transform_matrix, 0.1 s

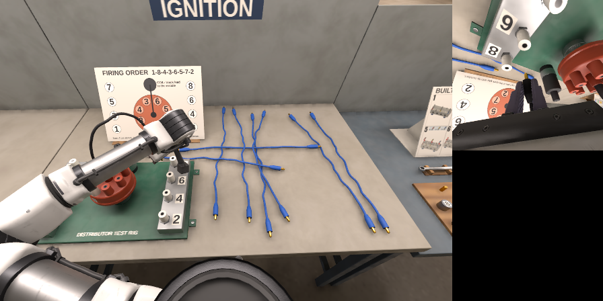R 693 195 144, 37 43 -82, -75 66 0, 15. Base. Head -2 47. Camera 249 -2 631, 68 -2 -73, -3 -100 0
matrix: -0.544 -0.751 0.374 0.693 -0.615 0.660 0.432 0.195 -0.571 0.005 -0.821 0.144; gripper: 0.015
base: 0.000 0.000 0.000
head: -0.029 0.821

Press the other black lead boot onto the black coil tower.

matrix: -0.388 -0.869 0.308 0.708 -0.706 0.495 0.507 0.237 -0.593 -0.021 -0.805 0.187; gripper: 0.000
